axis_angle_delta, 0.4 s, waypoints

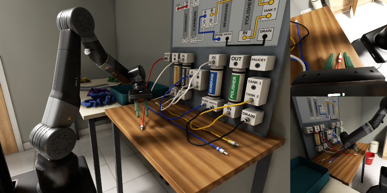R 433 2 870, -22 -61 -76, -94 34 0, 31. Base. Camera 90 -628 1171, 47 83 -29, 87 -50 -1

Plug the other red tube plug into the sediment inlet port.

position: -0.2 0.0 -5.5; rotation: 0.89 -0.33 -0.32 11.3; gripper: 2.8
base: 0.0 0.0 0.0
